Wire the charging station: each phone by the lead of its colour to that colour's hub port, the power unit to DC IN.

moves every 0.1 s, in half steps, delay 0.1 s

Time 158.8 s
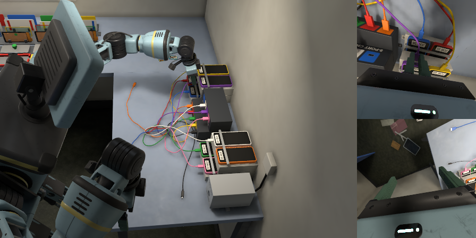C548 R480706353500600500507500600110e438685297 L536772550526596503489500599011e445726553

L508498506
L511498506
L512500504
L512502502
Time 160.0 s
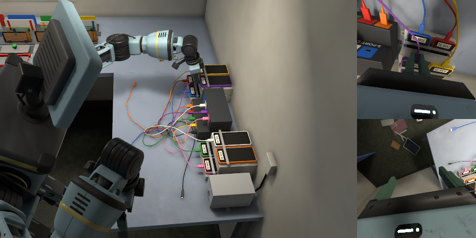C548 R480705353500600500507500600110e438685297 L540772552526597503489500599011e449726550

hold
hold
L501500498500500500510
L501500498500500500506
hold
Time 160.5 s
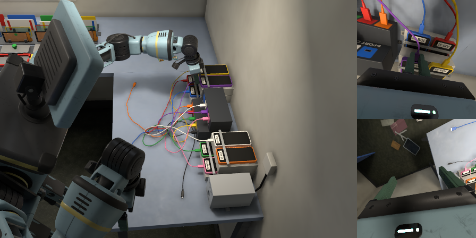C548 R480706353500600500507500600110e438685297 L540772551526597503489500599021e449726550

hold
L497498501
L495488502
L486474502500498500500
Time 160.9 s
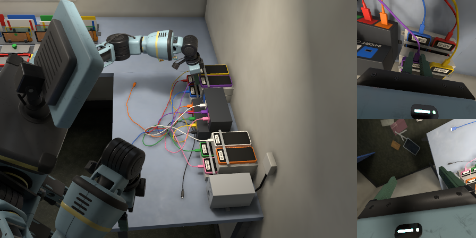C548 R480706353500600500507500600110e438685297 L540772551526597503489500599017e449726551

L462458503500486500500e466478525
L435454507500470500500
L411476515499460502500
L397502521500454500500
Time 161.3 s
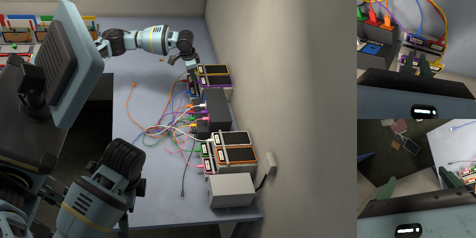C548 R480706353500600500507500600110e438685298 L530763553525596507475500597017e437722558

L390520524500452500500
L390520524499452502500
L390520524499452502500
L390520524500450500500
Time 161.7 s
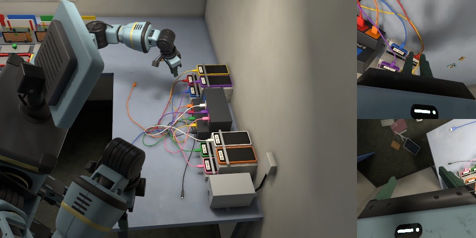C548 R480706353500600500507500600110e438685298 L506767558521597515443500582017e416719565

L393522523500450500500
L393524523497452501500
L396534522497452501500e416478501
L403544522500452500500
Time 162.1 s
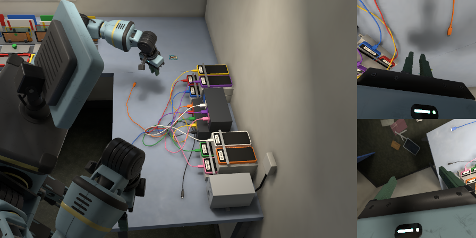C548 R480706353500600500507500600110e438685298 L483772563515597521417500556017e397714567

L417552517500456500500
L429554515499462502500
L447544511499476502500
L461532506502488501500
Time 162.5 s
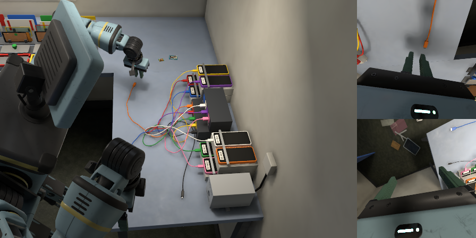C548 R480706353500600500507500600110e438685298 L466783567507597524404500528017e387710566

L480518503500494500500
L494510503
hold
hold
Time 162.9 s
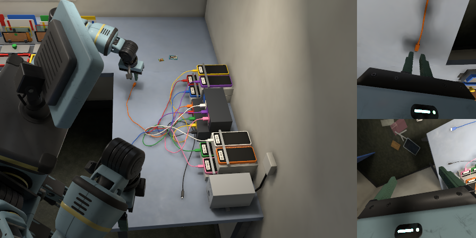C548 R480706353500600500507500600110e438685298 L462787567506597525403500525017e386709565

hold
L500524500
L501548503502500501500
L501550503
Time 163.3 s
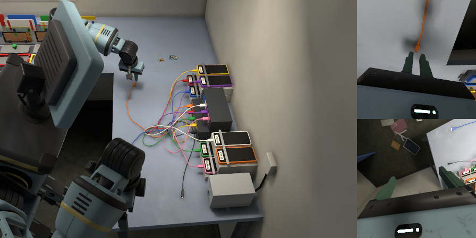C548 R480706353500600500507500600110e438685298 L462790567506597525403500525017e388710566

L500538500
L500522500
L498512499500500500483
L500504500
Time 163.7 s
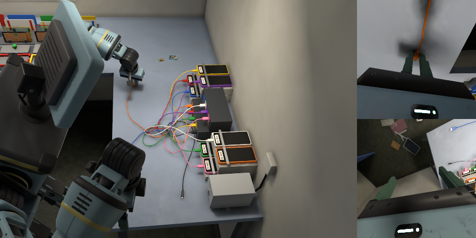C548 R480706353500600500507500600110e438685298 L462797568506597525403500525017e390711566

L500502500
hold
L500500500
L502484496500502500500
L504460493500504500500e483500498
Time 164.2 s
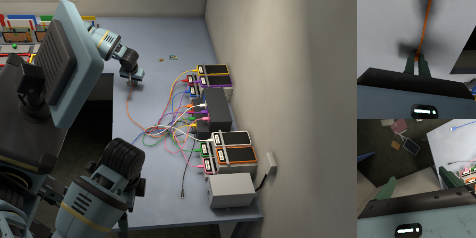C548 R480706353500600500507500600110e438685298 L462797568506597525403499525011e390711566

L510428485498510499500e477498497
L517404475498518499500e484496496
L532400451500524500500e502500501
L546416429500526500500
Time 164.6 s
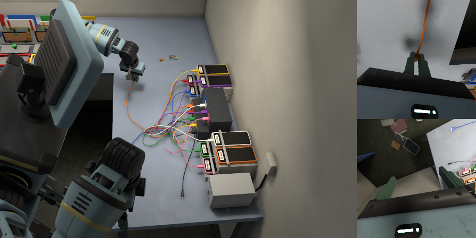C548 R480706353500600500507500600110e438685298 L465780563509597524406500534011e387710566

L562446408499528502500
L569474394499528502500
L572490389500528500500
L572492389500528500500
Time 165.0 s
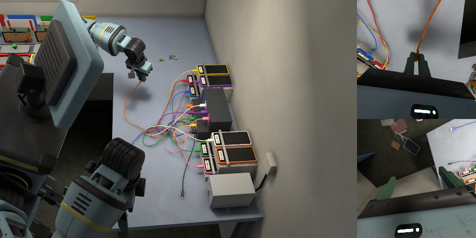C548 R480706353500600500507500600110e438685298 L478770543513597522415500553011e405716567

L573494387500528500500
L573494387500528500500e621532471
L572494389500528500500e617526462
L572492389500528500500e617522448
